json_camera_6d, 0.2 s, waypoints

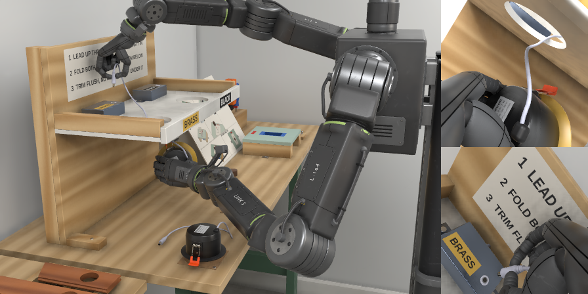R -264 -166 1332, 0 94 34, -100 -3 8, 2, tips 15 28 89, 16 47 92, 5 38 53, -8 35 47, -19 35 43. L -107 37 1344, -10 -14 99, 98 13 12, 77, tips 12 4 104, 17 -89 104, 3 -83 106, -10 -83 102, -23 -83 88. Base. Camera 588, -1 -96 -28
{"right": {"position": [-0.264, -0.166, 1.332], "rotation": [-0.083, 0.337, -0.938, -0.997, -0.026, 0.078], "gripper": 0.002, "thumb": [0.015, 0.028, 0.089], "index": [0.016, 0.047, 0.092], "middle": [0.005, 0.038, 0.053], "ring": [-0.008, 0.035, 0.047], "little": [-0.019, 0.035, 0.043]}, "left": {"position": [-0.107, 0.037, 1.344], "rotation": [0.147, -0.981, -0.128, 0.985, 0.132, 0.115], "gripper": 0.077, "thumb": [0.012, 0.004, 0.104], "index": [0.017, -0.089, 0.104], "middle": [0.003, -0.083, 0.106], "ring": [-0.010, -0.083, 0.102], "little": [-0.023, -0.083, 0.088]}, "base": [0.000, 0.000, 0.000]}

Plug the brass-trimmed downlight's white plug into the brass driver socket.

{"right": {"position": [-0.265, -0.140, 1.340], "rotation": [-0.068, 0.333, -0.940, -0.998, -0.029, 0.062], "gripper": 0.001, "thumb": [0.015, 0.034, 0.087], "index": [0.017, 0.040, 0.088], "middle": [0.005, 0.038, 0.053], "ring": [-0.008, 0.035, 0.047], "little": [-0.018, 0.035, 0.043]}, "left": {"position": [-0.106, 0.036, 1.344], "rotation": [0.148, -0.981, -0.129, 0.984, 0.134, 0.115], "gripper": 0.062, "thumb": [0.014, -0.026, 0.104], "index": [0.015, -0.065, 0.108], "middle": [0.004, -0.072, 0.106], "ring": [-0.010, -0.083, 0.102], "little": [-0.023, -0.083, 0.088]}, "base": [0.000, 0.000, 0.000]}
